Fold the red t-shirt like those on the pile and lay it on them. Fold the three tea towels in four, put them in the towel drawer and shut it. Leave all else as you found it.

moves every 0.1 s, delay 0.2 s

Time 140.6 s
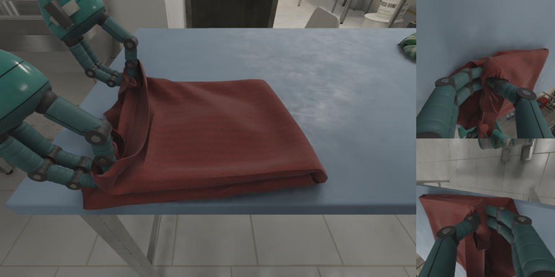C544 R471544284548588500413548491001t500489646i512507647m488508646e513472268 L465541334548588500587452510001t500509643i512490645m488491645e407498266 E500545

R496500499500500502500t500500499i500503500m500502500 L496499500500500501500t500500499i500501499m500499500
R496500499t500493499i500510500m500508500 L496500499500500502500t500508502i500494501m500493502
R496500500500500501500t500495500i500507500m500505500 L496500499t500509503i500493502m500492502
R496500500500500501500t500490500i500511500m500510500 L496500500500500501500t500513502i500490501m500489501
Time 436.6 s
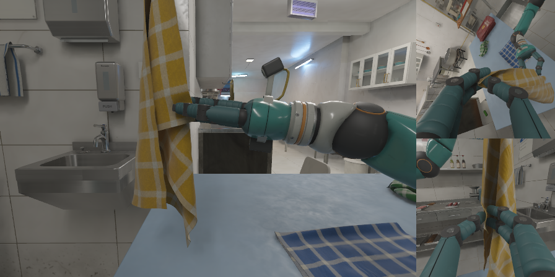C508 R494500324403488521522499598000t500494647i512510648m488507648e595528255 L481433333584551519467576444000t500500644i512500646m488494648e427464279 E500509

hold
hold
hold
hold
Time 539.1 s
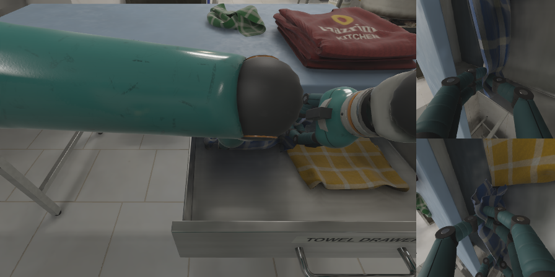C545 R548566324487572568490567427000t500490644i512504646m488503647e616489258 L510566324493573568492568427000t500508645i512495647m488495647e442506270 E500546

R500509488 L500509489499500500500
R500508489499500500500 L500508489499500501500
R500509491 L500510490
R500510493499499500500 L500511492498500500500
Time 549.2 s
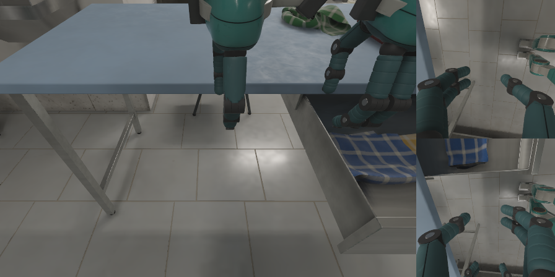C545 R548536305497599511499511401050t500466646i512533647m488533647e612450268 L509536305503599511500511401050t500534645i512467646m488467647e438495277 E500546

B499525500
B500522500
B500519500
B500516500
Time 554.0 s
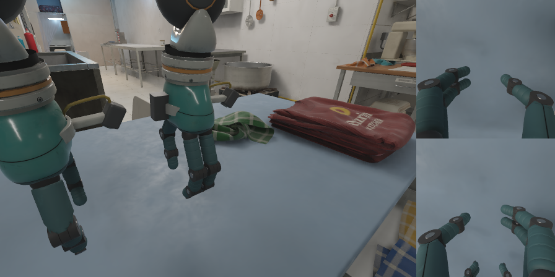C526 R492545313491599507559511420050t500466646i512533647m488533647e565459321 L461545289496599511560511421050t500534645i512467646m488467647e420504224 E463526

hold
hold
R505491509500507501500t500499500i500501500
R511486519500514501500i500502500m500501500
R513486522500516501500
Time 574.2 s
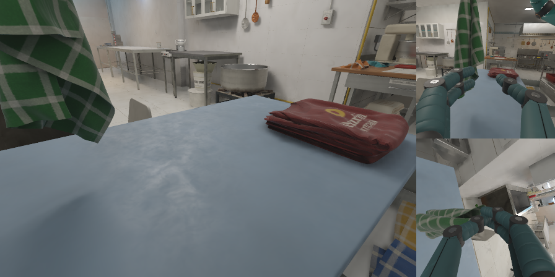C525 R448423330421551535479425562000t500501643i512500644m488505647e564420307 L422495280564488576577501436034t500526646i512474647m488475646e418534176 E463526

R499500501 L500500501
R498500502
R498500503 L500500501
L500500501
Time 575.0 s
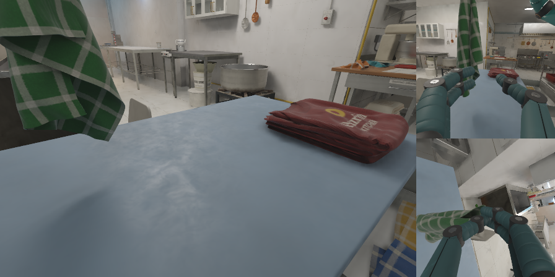C525 R447423331421551534479425562000t500501643i512500644m488505647e563420308 L422495280564488576577501436034t500526646i512474647m488475646e418534176 E463526

hold
hold
E512494
E539480
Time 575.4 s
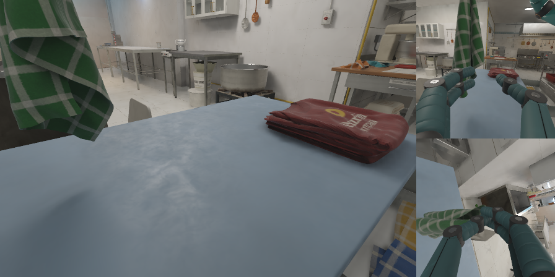C525 R447423331421551535479425562000t500501643i512500644m488505647e563420308 L422495280564488576577501436034t500526646i512474647m488475646e418534176 E463526

E572463
E599450
E611444
E604447
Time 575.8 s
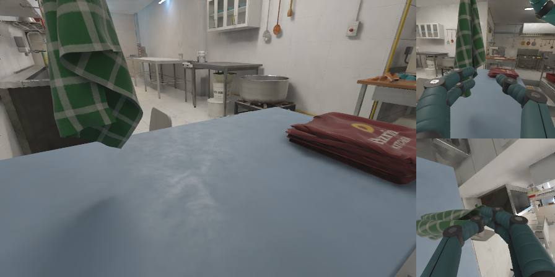C521 R463425337426551545488425565000t500501643i512500644m488505647e574422298 L431497290573488567567501426034t500526646i512474647m488475646e413536188 E471522

E578460
hold
hold
hold
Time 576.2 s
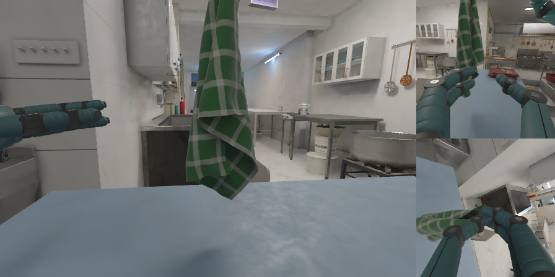C508 R519432342455551574518425563000t500501643i512500644m488505647e601429257 L470504315596488526526501404034t500526646i512474647m488475646e407542232 E498508

hold
hold
hold
hold
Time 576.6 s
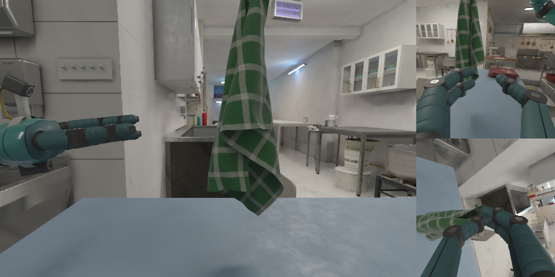C507 R524433342458551575521425562000t500501643i512500644m488505647e602429253 L473504317597488522522501403034t500526646i512474647m488475646e407543236 E500507

hold
hold
hold
hold
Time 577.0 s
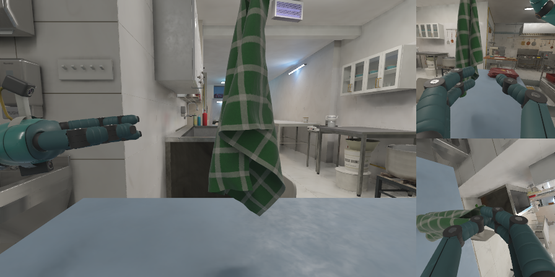C506 R524433342458551575521425562000t500501643i512500644m488505647e602429253 L473504317597488522522501403034t500526646i512474647m488475646e407543236 E500507

hold
hold
hold
hold
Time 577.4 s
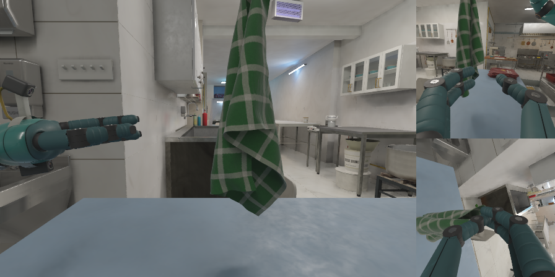C506 R524433342458551575521425562000t500501643i512500644m488505647e602429253 L473504317597488522522501403034t500526646i512474647m488475646e407543236 E500507

hold
hold
hold
hold
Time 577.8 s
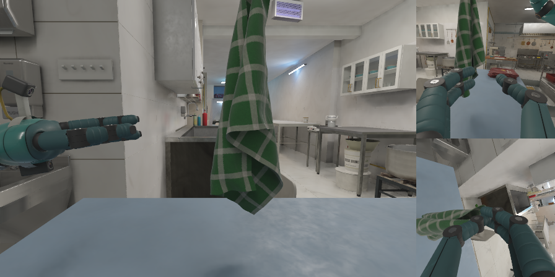C506 R524433342458551575521425562000t500501643i512500644m488505647e602429253 L473504317597488522522501403034t500526646i512474647m488475646e407543236 E500507

hold
hold
R498494498 L503505502500499500500
R496488496501500500500 L506510504500498499500t500501500
R496485495502500500500 L506512505500498498500
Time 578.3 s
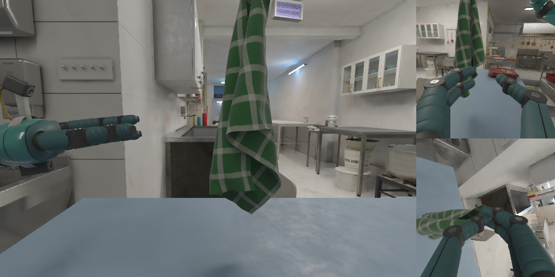C506 R524433342458551575521425562000t500501643i512500644m488505647e602429253 L473504317597488522522501403034t500526646i512474647m488475646e407543236 E500507

R497486495 L506513505501498498500
R496486496501501500500 L507513505
R496486496 L507512506500498499500m500499500
R496486495501500500500 L506512506500498498500
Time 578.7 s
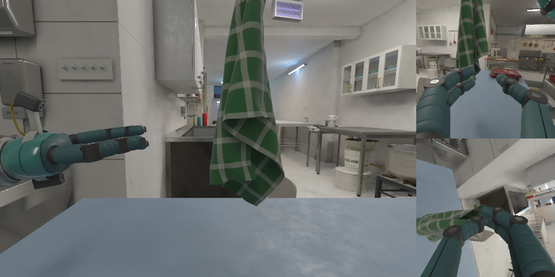C506 R522427340458549576521424561000t500501643i512500644m488505647e601427252 L476509319596485525525501403035t500527646i512474647m488475646e411545235 E500507

R496486495502500500500 L506512505501498498500
R496486495 L506512505501498498500
R496486496501500500500 L506512505501498499500t500501500i500499500m500499500
R496486496501500500500 L506512505500498499500
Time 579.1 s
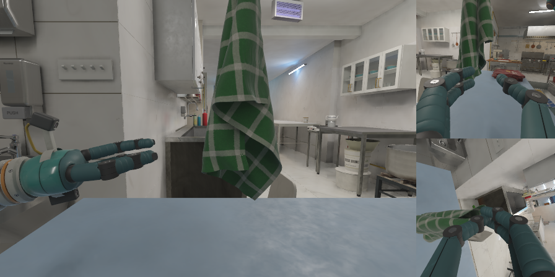C507 R521421338459548577521423560000t500501643i512500644m488505647e599425252 L479514321595483527528501404036t500527646i512474647m488474646e415548234 E500507

R496486495502501500500e495492495 L506512505500498498500
R496486495e495491494 L507513505500498498500
R496486495501500500500 L507513505501498499500t500501500i500499500m500499500
R496487496501500500500 L507514505500498499500
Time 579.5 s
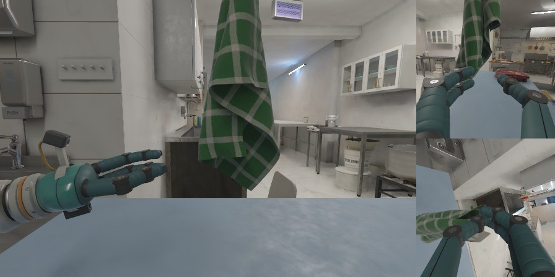C507 R519415336459546579522421558000t500501643i512500644m488505647e596422251 L481520324593480530531501405037t500528646i512474647m488473646e420550234 E500507

R496486496502500500500 L506512505500498498500
R496485495 L506512505501498498500
R496486495501501500500 L506512505501498499500i500499500
R496486496501501500500 L506512505500498499500
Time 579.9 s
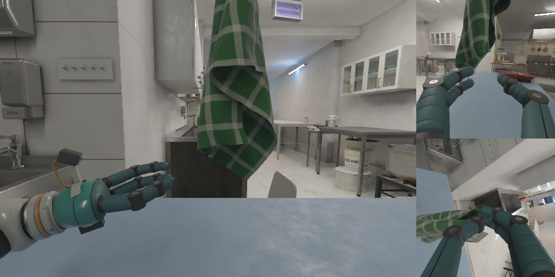C507 R517408333459545579522420556000t500501643i512500644m488505647e594420250 L484526326592478532533501406039t500528646i512473647m488473646e424551233 E500507

R496487496502500500500 L506511505500498499500
R498492497 L504507503
hold
hold
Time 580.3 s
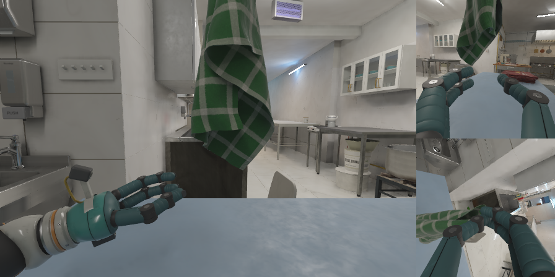C507 R515402331460543581522419555000t500501643i512500644m488505647e591417249 L487531328590475535536501407039t500529646i512472647m488473646e428552233 E500507

hold
hold
hold
R500499501
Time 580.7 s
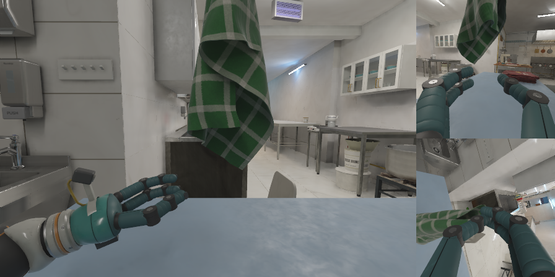C507 R515402331459543581522419554000t500501643i512500644m488505647e591417249 L487531329590475535536501407039t500529646i512472647m488473646e429552233 E500507

L499500500
R500500501
hold
R500500500
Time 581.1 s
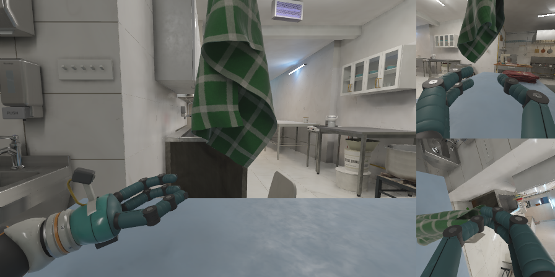C507 R515401331459543581522419554000t500501643i512500644m488505647e591417249 L487531329590475535536501407039t500529646i512472647m488473646e429552233 E500507

hold
hold
hold
hold
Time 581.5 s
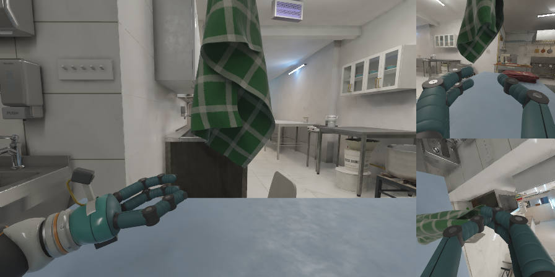C506 R515402332459543581522419554000t500501643i512500644m488505647e591417249 L487531329590475535536501407039t500529646i512472647m488473646e429552233 E500507

hold
hold
hold
hold
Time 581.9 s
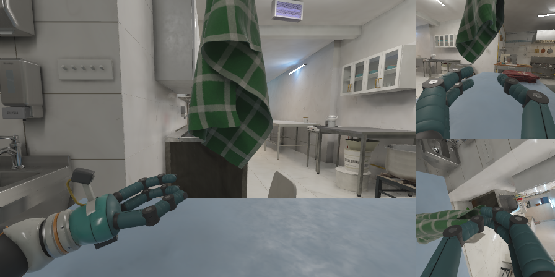C506 R515402332459543581522419554000t500501643i512500644m488505647e591417249 L487531329590475535536501407039t500529646i512472647m488473646e429552233 E500507

hold
hold
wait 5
R502500499500497500500 L502500502501500500500
R503499497500494500500 L503500504502500500500
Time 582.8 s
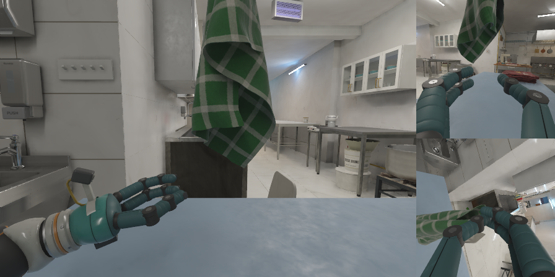C506 R515402332459543581522419554000t500501643i512500644m488505647e591417249 L487531329590475535536501407039t500529646i512472647m488473646e429552233 E500507

R504499496499492500500 L504500505502501500500
R504498496499492500500 L504500505502501500500
R504499497500492500500 L503500505502501500500
R503499497500492500500 L503500504502500500500
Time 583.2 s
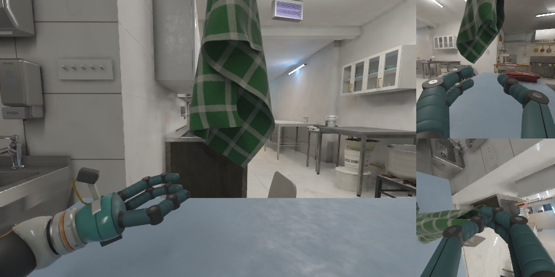C507 R516401330452543576517419557000t500501643i512500644m488505647e593419250 L488531330591475534536503407039t500529646i512472647m488473646e430551235 E500507

R503499496500492500500 L503500505502500500500
R504499496500492500500 L504501505502501501500
R504499497500492500500 L504500505502501501500
R504499497500492500500 L503500504502501500500
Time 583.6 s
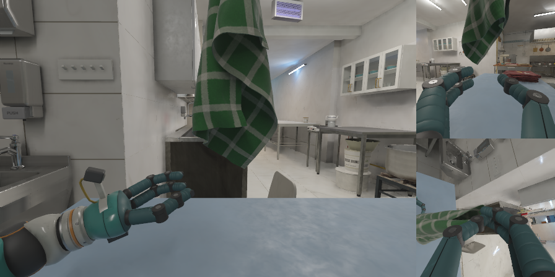C506 R518401328443543570510419558000t500501643i512500644m488505647e596422251 L490531332591474532535506407039t500529646i512472647m488473646e431550238 E500507

R503498497500492500500 L503501505502501500500
R503498497500492500500 L503500505502500500500
R503499496500492500500 L504499505502500500500
R503500496500492500500 L503501504502501501500
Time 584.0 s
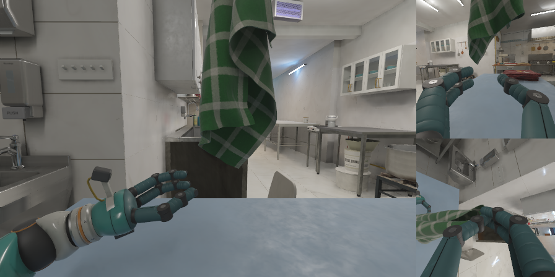C506 R519400327435543563503419559000t500501643i512500644m488505647e598424252 L491532334592473530533509406039t500529646i512472647m488473646e433548242 E500507

R504499497500492500500e502502501 L503500504502501501500
R503499497500492500500 L503500505502501500500
R503499497499493500500 L504501505502501500500
R503497496500493500500 L504499505503501501500
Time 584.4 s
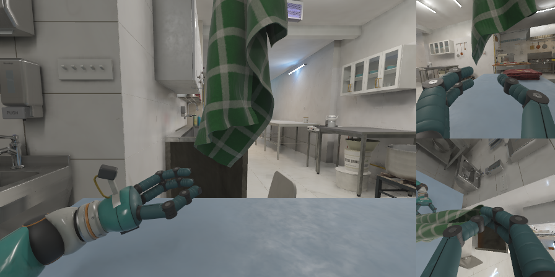C506 R520399325427543553495419558000t500501643i512500644m488505647e599426253 L493531337592473528532513406039t500529646i512472647m488473646e434546245 E500507

R503499497500492500500 L503500505
R503500497500492500500 L503500504502500500500
R502500498 L502500502
hold
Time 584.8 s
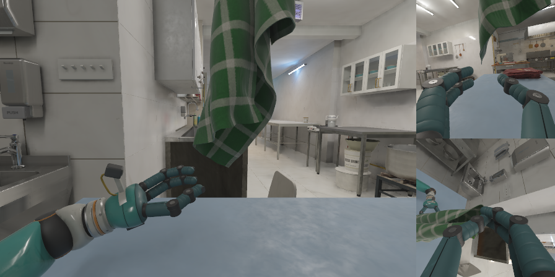C506 R522399323422543546489419558000t500501643i512500644m488505647e598427255 L494531339592472526531516406039t500529646i512472647m488473646e435544248 E500507

L500500500
hold
hold
hold
